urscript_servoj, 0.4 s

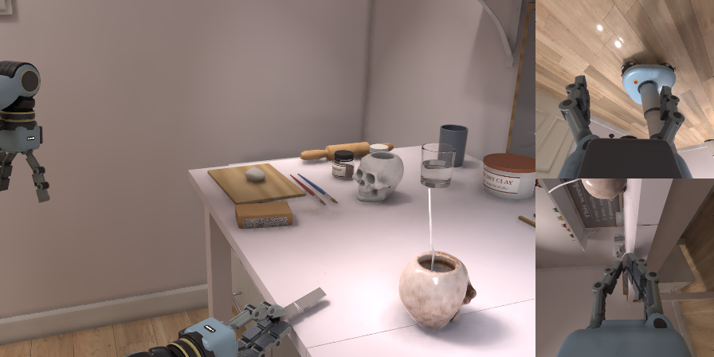R joints -23 6 81 -140 -36 62, 380 -367 766, 94 -34 -3, -3 1 -100, 8. L joints 25 0 81 0 -112 0, 476 241 814, -13 0 -99, 0 -100 0, 104. Torso joints 493. Camera -248 -659 1222, 85 41 -33, 44 -90 0
servoj([-0.3945, 0.1132, 1.4105, -2.4393, -0.6245, 1.0895]) # right
rq_move(236) # right
servoj([0.4339, -0.0023, 1.4061, -0.0063, -1.9497, -0.0009]) # left
rq_move(0) # left
set_torso([0.493])

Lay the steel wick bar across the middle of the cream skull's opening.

servoj([-0.4893, 0.2367, 1.6988, -1.9415, -0.5693, 0.6898]) # right
rq_move(255) # right
servoj([0.4345, -0.0027, 1.4051, -0.0069, -1.9494, -0.0008]) # left
